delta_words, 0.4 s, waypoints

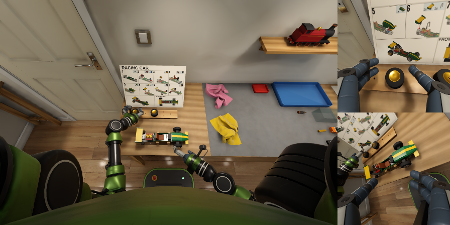R 67 693 147, -34 76 55, 81 53 -23, 69, tips 0 -44 145, 12 43 146, -12 42 146. L -235 795 448, -9 53 84, 99 16 1, 65, tips 0 41 146, 12 -40 147, -12 -41 146. Base. Head 0 62. Camera 1684, 0 88 47, 100 0 0

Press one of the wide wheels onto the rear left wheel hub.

R right 0 open 1t500500500i500500500m500500500 L right 1 down 42 open 1t500500500i500500500m500500500 B500500500
